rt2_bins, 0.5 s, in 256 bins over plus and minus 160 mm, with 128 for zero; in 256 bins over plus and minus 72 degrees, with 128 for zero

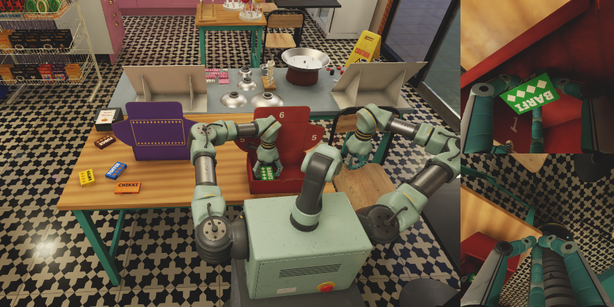R 419 -356 134, -1 0 -100, -100 0 1, 4, tips 0 -10 147, 9 5 146, -8 5 147. L 506 -37 44, -2 -4 -100, 100 -5 -2, 58, tips 0 35 146, 34 -20 146, -32 -19 146. Base. Camera -390 232 985, 73 -9 -67, -11 -99 1

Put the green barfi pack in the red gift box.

0 128 128 128 128 128 128 248 128 128 128 128 128 128 128 128 128 128 128 117 128 128 128 177 128 128 128 128 128 128 128 128 128 128 128 128
